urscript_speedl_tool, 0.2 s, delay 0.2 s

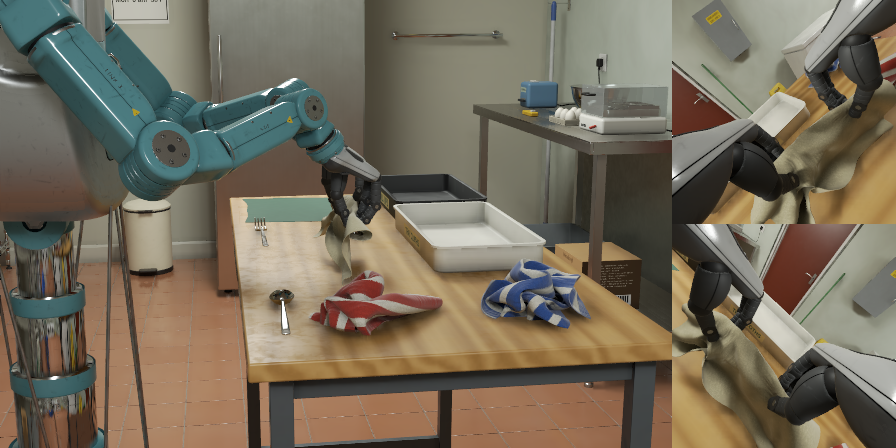R 30 337 1603, -3 99 10, 95 0 30, 0, tips 17 35 124, 21 53 126, 4 48 124. L 14 338 1729, -1 99 -10, -100 -1 4, 4, tips 16 -35 124, 20 -55 124, 4 -55 125. Base. Camera 437, 0 21 98, 100 1 0

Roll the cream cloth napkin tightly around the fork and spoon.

speedl(in_tool([-0.003, -0.019, 0.055, 0.05, 0.02, 0.01]), a=5) # right
rq_move(255) # right
set_thumb([0.000, 0.000, 0.000]) # right
set_index([0.000, 0.000, 0.000]) # right
set_middle([0.000, 0.000, 0.000]) # right
speedl(in_tool([-0.001, 0.020, 0.058, -0.06, 0.00, -0.01]), a=5) # left
rq_move(255) # left
set_thumb([0.000, 0.000, 0.000]) # left
set_index([0.000, 0.000, 0.000]) # left
set_middle([0.000, 0.000, 0.000]) # left
set_base([0.000, 0.000, 0.00])
